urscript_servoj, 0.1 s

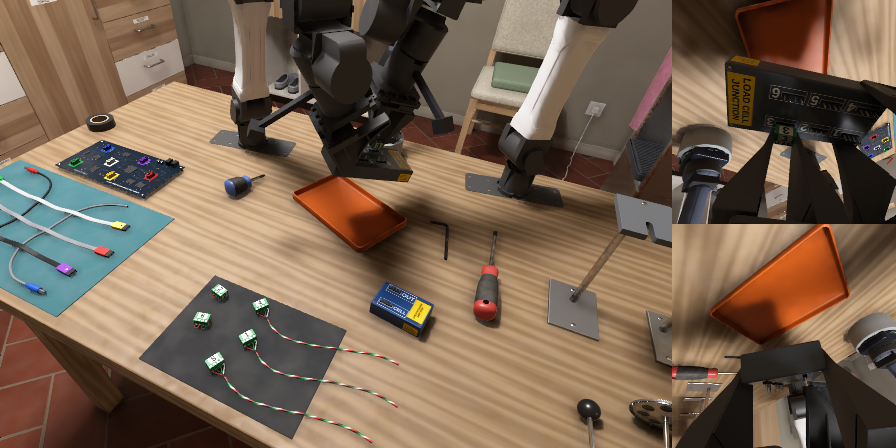R joints 43 13 87 79 61 -78, 270 -42 133, -31 36 -88, -84 -54 7, 70. L joints 63 -5 105 62 77 -83, 210 14 145, -6 -38 -92, 54 -79 29, 19. Camera 813 81 481, -73 -16 -67, -25 97 5
servoj([0.7562, 0.2321, 1.5115, 1.3715, 1.0706, -1.3595]) # right
rq_move(18) # right
servoj([1.0990, -0.0856, 1.8246, 1.0810, 1.3435, -1.4487]) # left
rq_move(189) # left

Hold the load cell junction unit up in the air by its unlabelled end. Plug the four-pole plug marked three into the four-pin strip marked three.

servoj([0.7562, 0.2321, 1.5114, 1.3712, 1.0705, -1.3612]) # right
rq_move(53) # right
servoj([1.0990, -0.0842, 1.8246, 1.0810, 1.3436, -1.4486]) # left
rq_move(223) # left
